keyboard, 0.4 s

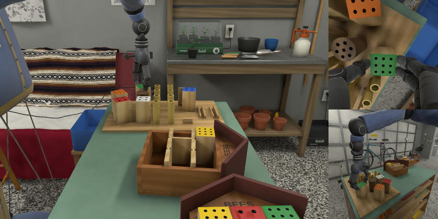R -101 372 1199, 0 100 0, -38 0 92, 56, tips 0 -40 177, 15 39 178, -15 39 178. Base. Camera 1319, 0 38 92, 100 0 0

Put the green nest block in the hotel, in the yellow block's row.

> d1 r11 x17 thumb 0 16 -6 index 0 -12 -4 middle 0 -12 -4
